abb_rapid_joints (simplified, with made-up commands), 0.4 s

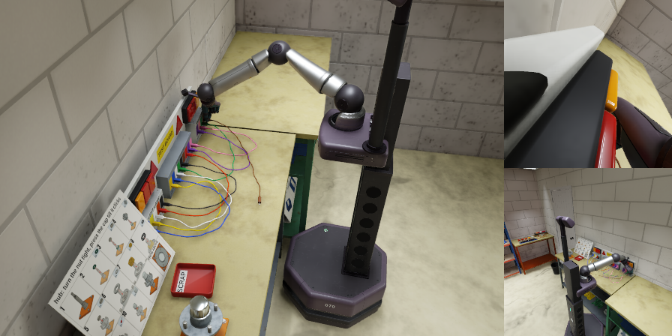R joints 23 73 47 63 91 -75 -54, 702 -120 923, 12 1 -99, 6 -100 0, 6, tips 12 36 123, 21 57 125, 6 57 124, -10 43 56, -22 42 51. Torso joints 767. Base. Camera 54 1603 2070, 19 -76 -62, -97 -24 0
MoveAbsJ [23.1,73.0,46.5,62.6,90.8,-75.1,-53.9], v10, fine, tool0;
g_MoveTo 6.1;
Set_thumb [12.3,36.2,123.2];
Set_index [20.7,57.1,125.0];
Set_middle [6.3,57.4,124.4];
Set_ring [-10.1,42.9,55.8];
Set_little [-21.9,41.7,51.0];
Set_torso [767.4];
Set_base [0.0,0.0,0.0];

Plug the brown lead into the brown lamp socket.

MoveAbsJ [23.9,72.3,46.5,64.6,90.3,-74.3,-52.7], v20, fine, tool0;
g_MoveTo 0.0;
Set_thumb [13.3,41.6,121.8];
Set_index [20.4,54.7,124.0];
Set_middle [5.8,54.8,123.4];
Set_ring [-10.1,42.9,55.6];
Set_little [-21.3,41.0,51.3];
Set_base [0.5,0.1,0.0];
